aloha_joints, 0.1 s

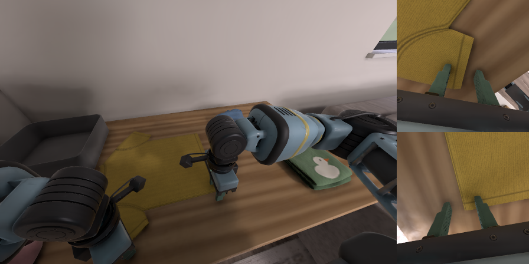R joints 122 38 -86 123 88 -93 -5, 429 -132 780, 0 0 -100, 100 -1 0, 42. L joints 124 37 -89 134 88 -91 37, 368 120 774, 0 0 -100, -86 -51 0, 42. Torso joints 254. Base. Head -16 38. Camera 242 -23 1166, 76 -21 -62, -27 -96 0
[2.159, 0.646, -1.554, 2.335, 1.535, -1.588, 0.647, 0.38, 2.130, 0.668, -1.495, 2.142, 1.538, -1.625, -0.085, 0.38, 0.254, 0.000, 0.000, 0.000, -0.275, 0.669]

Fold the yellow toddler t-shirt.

[2.153, 0.647, -1.559, 2.333, 1.526, -1.585, 0.644, 0.38, 2.126, 0.668, -1.498, 2.139, 1.532, -1.623, -0.088, 0.38, 0.254, 0.000, 0.000, 0.000, -0.275, 0.668]
